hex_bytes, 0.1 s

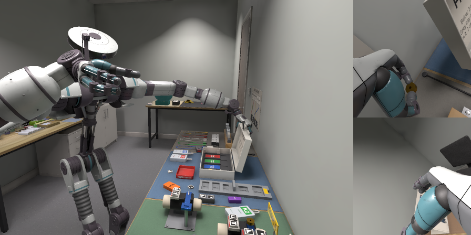R -136 33 604, 97 18 -15, -18 13 -98, 119, tips 21 -14 152, 30 130 154, 6 130 155. L 511 513 1610, 1 100 1, -74 0 68, 10, tips 24 -36 133, 26 -76 135, 9 -56 79. Base. Camera 626, 0 22 97, 100 0 0

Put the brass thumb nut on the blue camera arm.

8008008008008008000008008008008008008008008008008088027958207E27FEFFF800800800800800800800800800800800800
